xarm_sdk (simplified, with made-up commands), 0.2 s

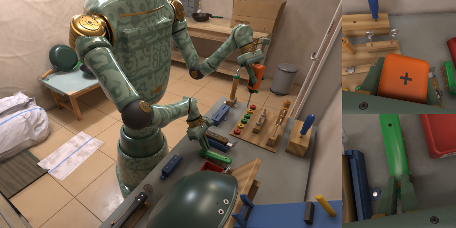R 440 -36 52, 49 -1 -87, 2 -100 2, 8. L 527 235 302, 60 -23 -77, -35 -94 1, 42. Base. Camera 667 -634 700, -46 66 -60, 82 57 0
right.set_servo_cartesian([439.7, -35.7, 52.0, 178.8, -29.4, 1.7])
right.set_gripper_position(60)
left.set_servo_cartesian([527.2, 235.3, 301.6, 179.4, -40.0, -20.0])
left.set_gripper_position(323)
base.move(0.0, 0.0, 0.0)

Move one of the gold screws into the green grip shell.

right.set_servo_cartesian([440.1, -36.4, 48.1, 178.7, -29.6, 1.8])
right.set_gripper_position(39)
left.set_servo_cartesian([527.2, 235.2, 302.1, 179.4, -40.0, -20.0])
left.set_gripper_position(246)
base.move(0.1, 0.1, 0.0)
